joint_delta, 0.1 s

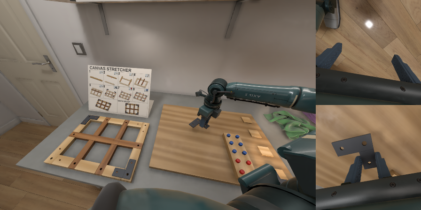R joints 90 79 -101 112 -94 80 15, 386 -384 911, 0 -1 -100, 32 -95 1, 29. L joints -15 31 -55 40 -146 8 -153, 21 370 402, 1 -1 -100, -1 100 -1, 110. Torso joints 404. Base. Head -20 39. Camera 110 -29 1343, 73 -27 -63, -34 -94 0

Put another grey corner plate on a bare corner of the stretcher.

R514417484498508491665471 L499500502502499501500500 E501500
